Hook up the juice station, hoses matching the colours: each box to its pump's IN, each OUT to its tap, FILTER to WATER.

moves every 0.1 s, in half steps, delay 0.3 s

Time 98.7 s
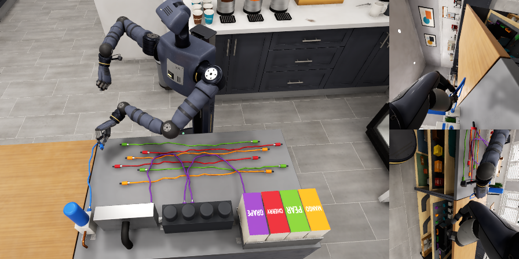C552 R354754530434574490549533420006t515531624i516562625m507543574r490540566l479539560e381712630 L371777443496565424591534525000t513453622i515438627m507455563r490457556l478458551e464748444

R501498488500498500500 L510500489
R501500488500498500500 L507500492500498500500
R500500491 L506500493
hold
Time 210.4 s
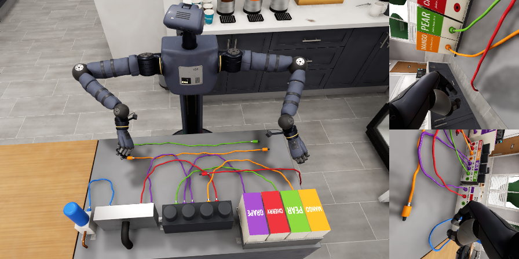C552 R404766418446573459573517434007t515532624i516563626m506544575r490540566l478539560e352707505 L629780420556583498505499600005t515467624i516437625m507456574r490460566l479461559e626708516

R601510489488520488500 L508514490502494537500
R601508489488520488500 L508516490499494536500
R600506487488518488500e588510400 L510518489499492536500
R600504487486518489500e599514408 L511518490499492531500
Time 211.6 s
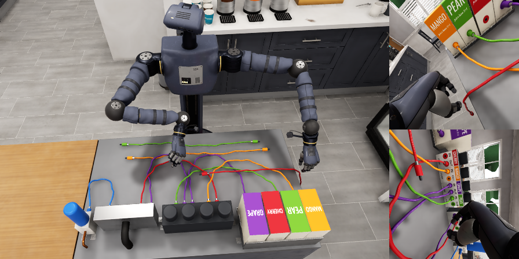C552 R469770410445575464540486410007t515532624i516563626m506544575r490540566l478539560e405712444 L631789414500600500494500600012t515472625i515433626m507456575r490460566l478461560e626709511

R601510491500518500500
R601514491504516500500
R598518492512516501500e610550524
R579526494516514501500e591558531
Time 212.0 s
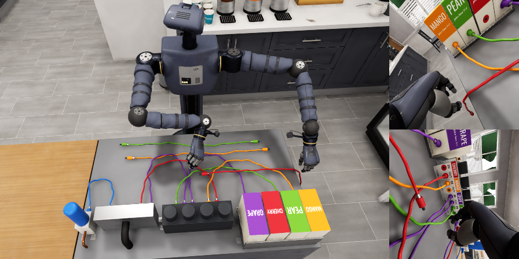C552 R490772408441575470528483405007t515532624i516563626m506544575r490540566l478539560e431718440 L631789414500600500494500600012t515472625i515433626m507456575r490460566l478461560e626709511

R558532497519510502500
R531528496514504502500 L498498501
R513522499512502501500
R502512499
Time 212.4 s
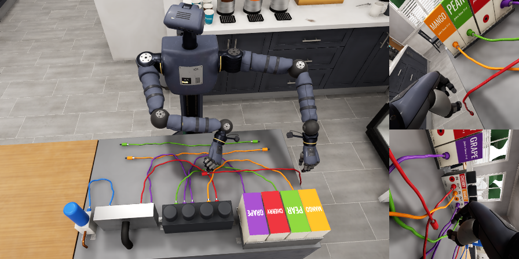C552 R509776407437576484516493402007t515532624i516563626m506544575r490540566l478539560e454727445 L632789414500600500494500600012t515472625i515433626m507456575r490460566l478461560e626709511

hold
hold
L496520502
L492542502
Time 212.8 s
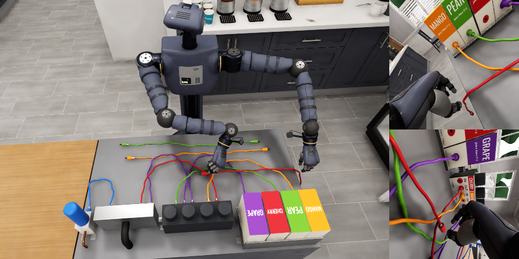C552 R512780407436576491515500401007t515532624i516563626m506544575r490540566l478539560e461730448 L631789414500600500494500600012t515472625i515433626m507456575r490460566l478461560e626709511

R499500498 L491552500
L495546498
L498536501
L498524501e497502488
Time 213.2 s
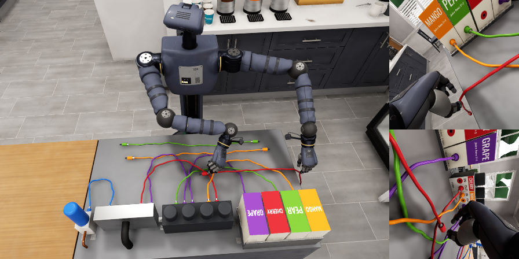C552 R512780407436577490515500401007t515532624i516563626m506544575r490540566l478539560e461730448 L630795415500600500494500600012t515472625i515433626m507456575r490460566l478461560e625710510

L500512500e497494488
Le498498496
hold
hold
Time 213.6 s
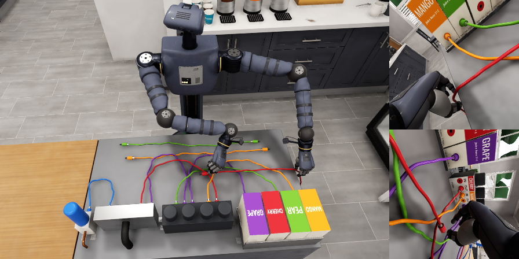C552 R512780407436577490515500401007t515532624i516563626m506544575r490540566l478539560e461730448 L630802415500600500494500600012t515472625i515433626m507456575r490460566l478461560e624712506

Lt500495500i500504500
Lt500494500i500505500
Lt500494500i500505500
Lt500495500i500505500
